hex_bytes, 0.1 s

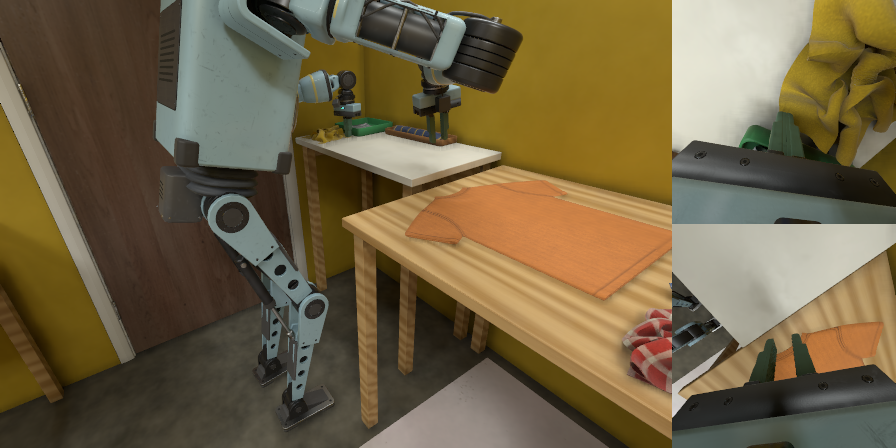R 264 225 953, 15 98 10, 96 -17 21, 23. L 32 313 1470, 0 100 0, -72 0 69, 0. Base. Camera 1127, -3 44 90, 100 6 0

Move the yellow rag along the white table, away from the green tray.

800800800800800800CAB800800800800800800F66800800800
